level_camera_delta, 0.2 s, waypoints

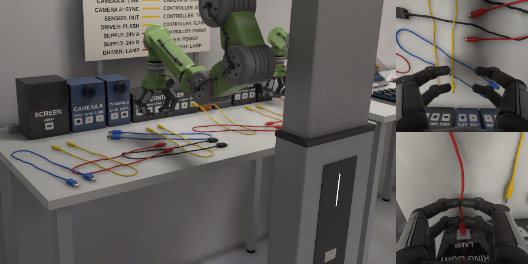R 341 520 2149, -1 100 0, -83 0 -55, 0, tips 19 -9 131, 18 5 131, -18 8 130, -18 -9 131. L -126 465 1633, 0 100 0, -81 0 -59, 40, tips 18 28 130, 18 -27 130, -18 -27 130, -18 27 130. Base. Camera 551, 1 30 95, 100 -2 0

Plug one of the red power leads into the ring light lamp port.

R494498507501500500500t500509494i500486491m500488493r500513492 L499501501500500500501t500500500i500500500m500500500r500500500 B500500500
